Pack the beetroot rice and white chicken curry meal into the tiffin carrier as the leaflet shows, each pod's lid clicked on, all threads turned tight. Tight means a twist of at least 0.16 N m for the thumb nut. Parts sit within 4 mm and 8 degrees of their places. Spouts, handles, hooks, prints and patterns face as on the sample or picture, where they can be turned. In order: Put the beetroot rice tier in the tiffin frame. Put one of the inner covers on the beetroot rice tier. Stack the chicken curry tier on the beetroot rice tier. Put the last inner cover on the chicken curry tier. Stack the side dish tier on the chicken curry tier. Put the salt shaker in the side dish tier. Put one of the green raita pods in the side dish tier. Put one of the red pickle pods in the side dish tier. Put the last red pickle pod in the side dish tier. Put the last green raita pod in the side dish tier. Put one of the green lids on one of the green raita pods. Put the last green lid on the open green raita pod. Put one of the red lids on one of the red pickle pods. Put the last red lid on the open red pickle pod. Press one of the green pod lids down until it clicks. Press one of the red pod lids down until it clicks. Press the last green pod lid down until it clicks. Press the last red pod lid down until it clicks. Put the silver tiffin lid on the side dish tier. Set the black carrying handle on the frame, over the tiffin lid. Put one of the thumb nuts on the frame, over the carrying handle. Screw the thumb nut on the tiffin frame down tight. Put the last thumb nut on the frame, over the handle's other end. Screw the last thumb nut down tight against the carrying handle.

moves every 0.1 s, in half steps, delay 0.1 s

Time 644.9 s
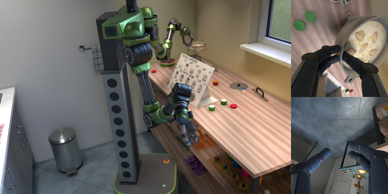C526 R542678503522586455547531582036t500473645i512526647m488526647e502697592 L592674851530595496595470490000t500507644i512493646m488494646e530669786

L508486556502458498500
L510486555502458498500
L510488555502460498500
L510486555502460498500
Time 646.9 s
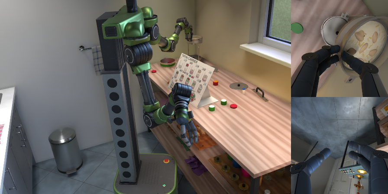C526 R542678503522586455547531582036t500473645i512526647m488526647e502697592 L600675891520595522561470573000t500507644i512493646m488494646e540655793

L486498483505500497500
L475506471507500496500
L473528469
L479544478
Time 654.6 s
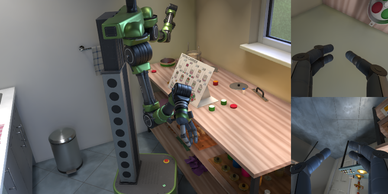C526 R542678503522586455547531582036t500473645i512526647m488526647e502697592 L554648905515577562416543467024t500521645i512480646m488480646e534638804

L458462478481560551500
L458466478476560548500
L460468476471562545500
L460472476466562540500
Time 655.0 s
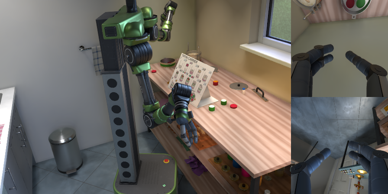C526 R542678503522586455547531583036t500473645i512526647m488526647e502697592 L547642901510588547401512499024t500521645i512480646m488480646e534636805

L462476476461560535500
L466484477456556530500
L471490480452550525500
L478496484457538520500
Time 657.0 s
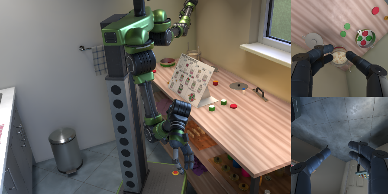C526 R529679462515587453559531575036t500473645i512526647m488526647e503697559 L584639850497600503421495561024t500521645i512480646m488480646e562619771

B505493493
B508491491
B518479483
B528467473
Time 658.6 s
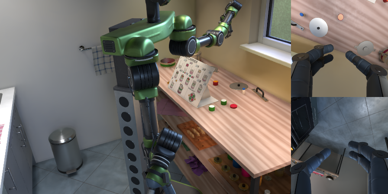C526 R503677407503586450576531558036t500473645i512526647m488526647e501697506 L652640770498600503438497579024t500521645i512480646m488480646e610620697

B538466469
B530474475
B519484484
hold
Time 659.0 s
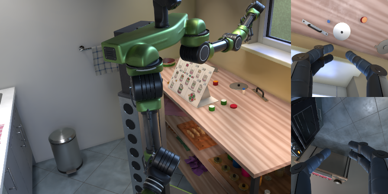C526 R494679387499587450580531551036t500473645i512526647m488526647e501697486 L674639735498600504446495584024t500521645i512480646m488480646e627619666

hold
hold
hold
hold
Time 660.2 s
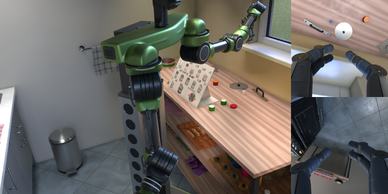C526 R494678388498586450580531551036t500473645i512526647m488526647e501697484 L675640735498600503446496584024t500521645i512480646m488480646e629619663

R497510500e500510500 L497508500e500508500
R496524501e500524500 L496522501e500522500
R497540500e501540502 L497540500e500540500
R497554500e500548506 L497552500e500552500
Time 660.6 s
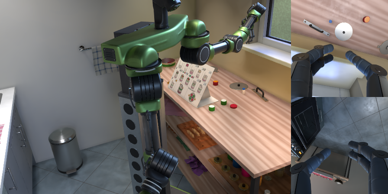C526 R494680388498586450580531551036t500473645i512526647m488526647e501699484 L675642735498600503446496584024t500521645i512480646m488480646e629621663

R499560498e499552508 L496558498e499556498
R497558500e500550506 L496552498e500554500
R497554500e500550503 L497550500e500550500
R497550500e500550500 L497546500e500548500
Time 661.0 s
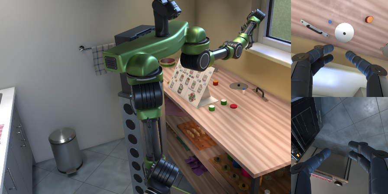C526 R494691387498586450580531551036t500473645i512526647m488526647e500707485 L675653735498600503446496584024t500521645i512480646m488480646e629631663

R497548500e500550500 L497546500e500548500
R497546500e500548497 L497544500e500546500
R497548500e502548499 L497544500e500548500
R497546500e500548497 L496542498e500546500
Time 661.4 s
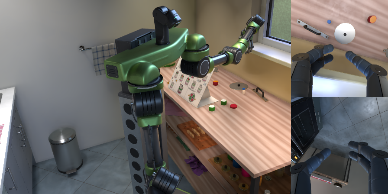C526 R494700388498586450580531551036t500473645i512526647m488526647e500716485 L675661735498600503446496584024t500521645i512480646m488480646e629640663

R497536500e502546490 L496534498e501538502
R497520500e502530490
hold
L497498500
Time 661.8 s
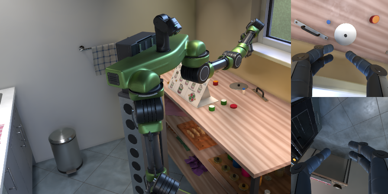C526 R494705388498586450580531551036t500473645i512526647m488526647e501724484 L675667735498600503446496584024t500521645i512480646m488480646e629647663

hold
hold
hold
L495474507505504496500
L495446515508510491500
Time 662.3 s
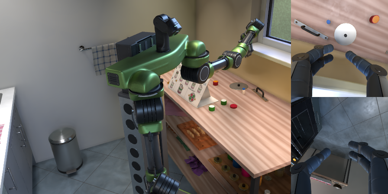C526 R494705388498586450580531551036t500473645i512526647m488526647e501725484 L675667735498600503446496584024t500521645i512480646m488480646e629647663

L493410529512518487500
L493396538514522488500
L493420548512526490500
L495470549512526492500
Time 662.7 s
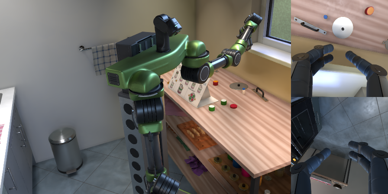C526 R494705388498586450580531551036t500473645i512526647m488526647e501725484 L674654739505599509453494588024t500521645i512480646m488480646e627642665

L495540541509526495500
L496594527507526496500
L496626514506526500500
L495634507504526502500
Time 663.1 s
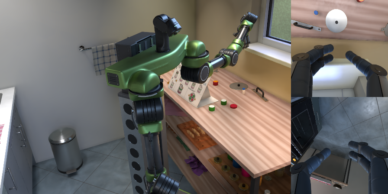C526 R494705388498586450580531551036t500473645i512526647m488526647e501725484 L674657747510599514468490594024t500521645i512480646m488480646e624647667

L497634503501526504500
L496634501498524504500
L496634501495524507500
L497634500494524508500
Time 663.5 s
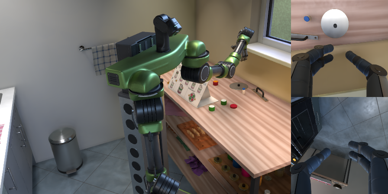C526 R494705388498586450580531551036t500473645i512526647m488526647e501725484 L674681748510599513484488598024t500521645i512480646m488480646e620665665

L498634501491526511500
L498632501488526510500
L498612501486522512500
L497588500486516512500
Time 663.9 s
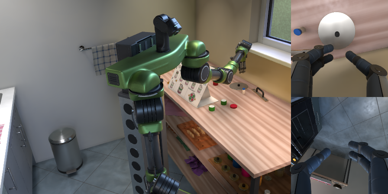C526 R494705388498586450580531551036t500473645i512526647m488526647e501725484 L674703748506600508498492600024t500521645i512480646m488480646e617673663

L497548500
L497520500
L497502500499502498500
hold
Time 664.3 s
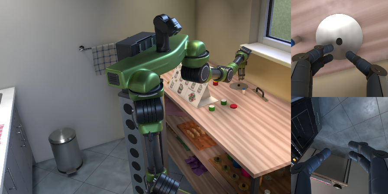C526 R494705388498586450580531551036t500473645i512526647m488526647e501725484 L674718748500600500507500600024t500521645i512480646m488480646e618670664

hold
hold
L496516501
L493538501
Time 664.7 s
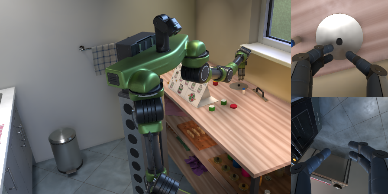C526 R494705388498586450580531551036t500473645i512526647m488526647e501725484 L674718748500600500508500600024t500521645i512480646m488480646e617670665

L490560503
L490568503
L491556502
L494538500
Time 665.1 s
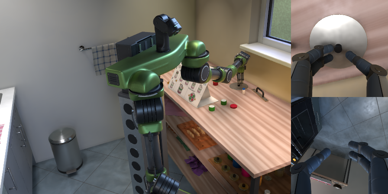C526 R494705388498586450580531551036t500473645i512526647m488526647e501725484 L673729749500600499508501600024t500521645i512480646m488480646e617672665

hold
L499504498
hold
L499502498501500502500t500496499i500503499m500504499
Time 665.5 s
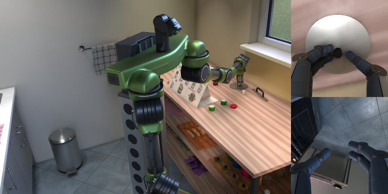C526 R494705387498586450580531551036t500473645i512526647m488526647e501725484 L672732749500600500508500600024t500521645i512480646m488480646e616672664

Lt500491497i500507498m500507498
Lt500489496i500508497m500509497
L497500500t500490497i500508498m500509498
Lt500488495i500511497m500511497
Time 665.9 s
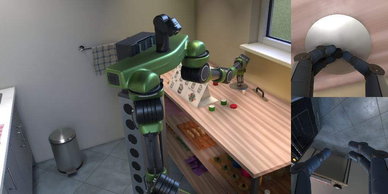C526 R494705388498586450580531551036t500473645i512526647m488526647e501725484 L673732749500600500508500600012t500514643i512484645m488486644e616672664

L497496500500498500500t500488495i500512497m500509497
Lt500486495i500514496m500509497
Lt500486494
Lm500508497
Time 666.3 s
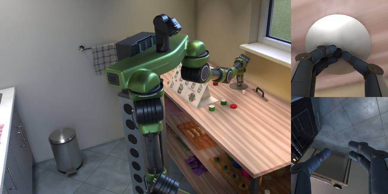C526 R494705388498586450580531551036t500473645i512526647m488526647e501725484 L672732749499600500507500600006t500512643i512486645m488491644e617672664

Lt500485494i500515495m500509497
Lt500485493
L497496500
L497484500
L497466497500502497500
L493444485t500485493i500516494m500510496
L484430466
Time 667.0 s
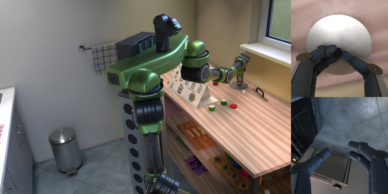C526 R494705388498586450580531551036t500473645i512526647m488526647e501725484 L673730749500600500507500600006t500511643i512486646m488491645e616673664

L472428437500500500500
L462436409
L452450388i500517492
L449466378
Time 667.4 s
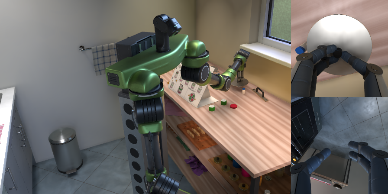C526 R494705388498586450580531551036t500473645i512526647m488526647e501725484 L669718739501600501508499600005t500511643i512486646m488492644e613685658

L448484374
L448504374
L451530381
L456554396
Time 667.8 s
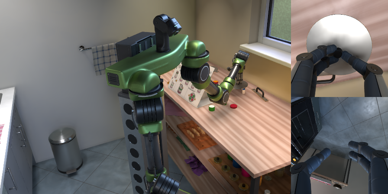C526 R494705388498586450580531551036t500473645i512526647m488526647e501725484 L660714717501600501508499600005t500511643i512486646m488492644e607702645

L468570425
L479572454
L490550479
L495524491498500501500
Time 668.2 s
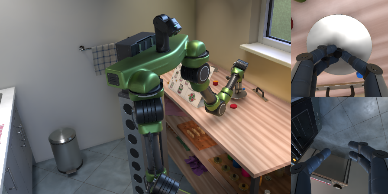C526 R494705387498586450580531551036t500473645i512526647m488526647e501725484 L654725702501600501508499600005t500511643i512486646m488492644e599713633

hold
L497500500
hold
hold
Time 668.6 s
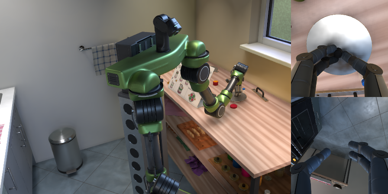C526 R494705387498586450580531551036t500473645i512526647m488526647e501725484 L654728701500600500508500600005t500511643i512486646m488492644e598714632

hold
hold
L497498503
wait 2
Lt500486494i500518492
hold
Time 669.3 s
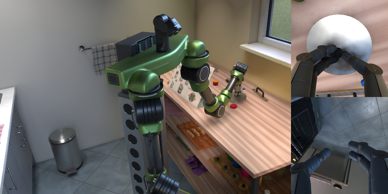C526 R494705387498586450580531551036t500473645i512526647m488526647e501725484 L654729702500600500508500600005t500511643i512486646m488492644e598714632

hold
R497498500 L499496498
R497492500e500492500 L499490498e500492500
R497482500e500482500 L497480500e500482500
R497472500e500470500 L498470501e500470500
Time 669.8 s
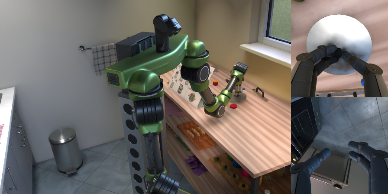C526 R494705387498586450580531551036t500473645i512526647m488526647e501724484 L654728701500600500508500600005t500511643i512486646m488492644e598714632

R497462500e500460503 L497460500e499462498
R497452500e500452500 L497450500e500452500
R498444501e502448496 L497442500e501448502
R498438501e501448492 L498436501e503446503
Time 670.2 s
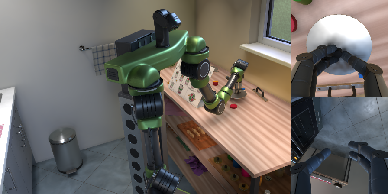C526 R494698387498586450580531551036t500473645i512526647m488526647e501718484 L654722701500600500508500600005t500511643i512486646m488492644e598707632

R497440500e501448492 L498438501e503448503
R497444500e500448494 L498442501e501448502
R497450500e500450500 L497448500e500450500
R497454500e500450503 L497450500e499452498
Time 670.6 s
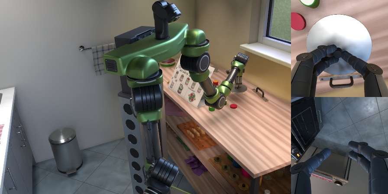C526 R494688387498586450580531551036t500473645i512526647m488526647e501708482 L654711701500600500508500600005t500511643i512486646m488492644e598698632

R497452500e500450503 L497450500e499452498
R497450500e500450500 L497448500i500519491m500508497e500450500
R497450500e500450500 L497448500e500450500
R497448500e500450500 L497446500e500450500
